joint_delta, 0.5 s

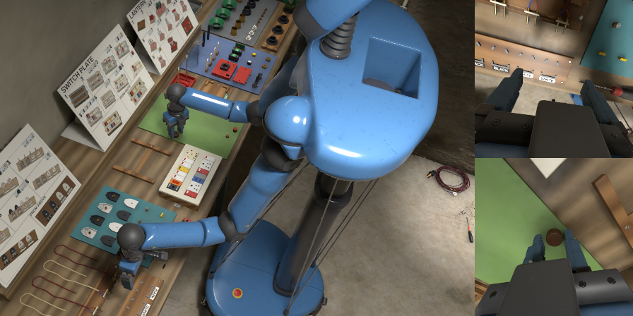R joints -3 14 82 0 -96 -142, 521 -192 32, 0 1 -100, 57 82 0, 34. L joints 37 10 104 0 -114 -36, 405 456 127, 0 0 -100, 0 -100 0, 94. Torso joints 762. Base. Camera 84 985 1508, 9 -61 -79, -95 -28 11

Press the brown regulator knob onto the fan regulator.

R499499491500511501481 B500500500
